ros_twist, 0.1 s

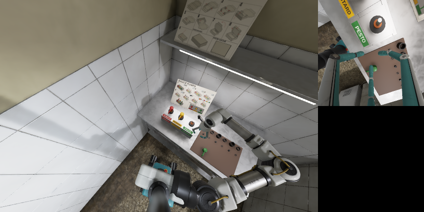R 436 -219 186, 2 2 -100, 28 -96 -1, 52, tips 0 -32 199, 29 16 199, -28 17 199. Base. Camera 48 13 1095, 51 17 -85, 31 -95 -1

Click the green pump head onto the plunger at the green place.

twist: {linear: {x: -0.111, y: -0.166, z: -0.130}, angular: {x: -0.03, y: 0.00, z: -0.15}}
gripper: {position: 0.052}
thumb: {thumb_x: 0.000, thumb_y: 0.000, thumb_z: 0.000}
index: {index_x: 0.000, index_y: 0.000, index_z: 0.000}
middle: {middle_x: 0.000, middle_y: 0.000, middle_z: 0.000}
cmd_vel: {linear: {x: 0.000, y: 0.000}, angular: {z: 0.00}}
